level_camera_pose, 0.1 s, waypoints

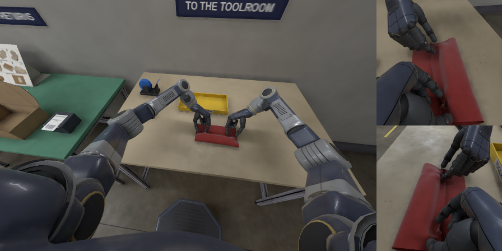R 228 543 362, -15 83 -54, -94 5 33, 16, tips 15 25 124, 15 69 126, 6 44 74, -10 40 66, -21 39 59. L 71 543 385, -3 83 -56, -100 -5 -2, 16, tips 15 -25 124, 15 -68 125, 6 -43 74, -10 -40 66, -21 -39 60. Base. Head 9 53. Camera 568, 0 80 60, 100 0 0
R557636340485583446406505533016t500500500i500500500m500500500r500500500l500500500 L518636346497583444400495498016t500500500i500500500m500500500r500500500l500500500 B500500500 E500500

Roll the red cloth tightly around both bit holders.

R557636340486583447406505533015i499500500r500500499 L518636347497583444400495498016
